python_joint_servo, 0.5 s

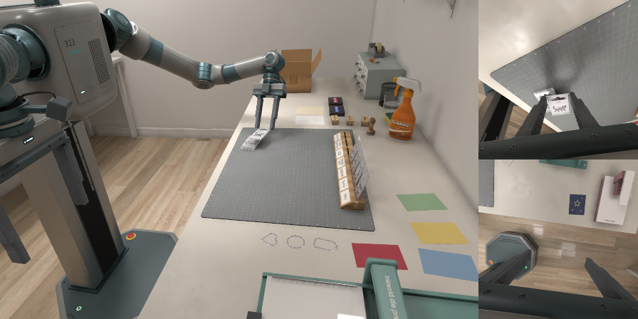R joints 13 111 -20 128 -77 73 -149, 365 -506 242, 0 0 -100, 0 -100 0, 128. L joints 36 44 -24 87 84 -100 96, 583 326 56, -9 -53 -85, 96 -28 6, 53. Torso joints 692. Base. Camera 773 -828 564, -22 84 -49, 97 22 -7
right.servo_j([0.224, 1.937, -0.343, 2.242, -1.344, 1.273, -2.609])
right.gripper.move(0.128)
left.servo_j([0.625, 0.762, -0.424, 1.515, 1.464, -1.749, 1.675])
left.gripper.move(0.053)
torso.move(0.692)
base.move(0.000, 0.000, 0.000)

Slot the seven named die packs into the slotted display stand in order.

right.servo_j([0.228, 1.938, -0.346, 2.243, -1.344, 1.272, -2.610])
left.servo_j([0.934, 0.620, -0.685, 1.570, 1.045, -1.697, 1.353])
left.gripper.move(0.047)
